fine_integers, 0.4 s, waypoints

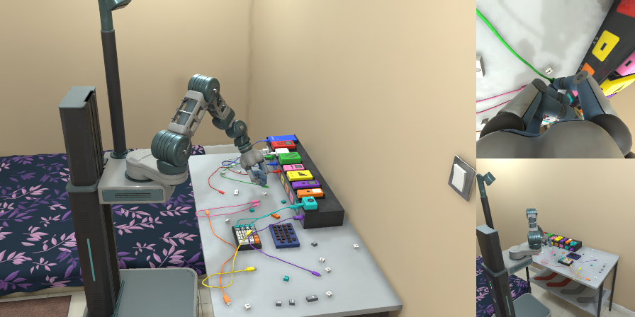R 549 91 58, 45 -28 -85, 72 -45 53, 0, tips 0 21 128, 7 0 152, 0 -19 95, -7 0 152. Base. Camera 322 -1707 1115, 6 89 -46, 100 -6 2
54855,9123,5831,22990,12787,3709,0,0,2150,12798,745,0,15200,0,-1865,9532,-749,0,15218,0,0,0

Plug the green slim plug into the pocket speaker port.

54881,9166,6211,23388,11810,3384,0,0,2741,12159,-943,0,14027,0,-2333,9797,942,0,14043,2,0,-3
